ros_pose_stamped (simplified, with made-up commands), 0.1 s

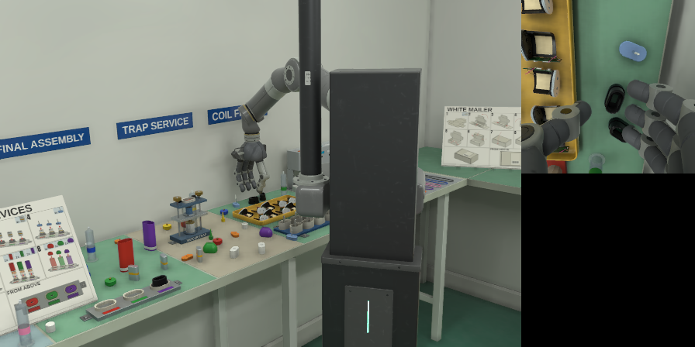R 571 519 873, 0 0 -100, 51 86 -1, 39, tips 0 -32 176, 30 30 178, 0 30 179, -30 29 178. Base. Camera -1360 -130 1434, 92 30 -24, 30 -95 -3
pose: {position: {x: 0.5709, y: 0.5186, z: 0.8731}, orientation: {x: -0.262, y: -0.965, z: 0.003, w: 0.001}}
gripper: {position: 0.0386}
thumb: {thumb_x: 0.0000, thumb_y: -0.0318, thumb_z: 0.1761}
index: {index_x: 0.0303, index_y: 0.0295, index_z: 0.1781}
middle: {middle_x: 0.0000, middle_y: 0.0301, middle_z: 0.1785}
ring: {ring_x: -0.0303, ring_y: 0.0295, ring_z: 0.1781}
base: {forward: 0.0000, left: 0.0000, turn_left: 0.000}

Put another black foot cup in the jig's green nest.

pose: {position: {x: 0.5808, y: 0.5259, z: 0.8608}, orientation: {x: -0.255, y: -0.967, z: 0.000, w: -0.002}}
thumb: {thumb_x: 0.0000, thumb_y: -0.0319, thumb_z: 0.1760}
index: {index_x: 0.0303, index_y: 0.0296, index_z: 0.1781}
middle: {middle_x: 0.0000, middle_y: 0.0302, middle_z: 0.1785}
ring: {ring_x: -0.0303, ring_y: 0.0296, ring_z: 0.1781}
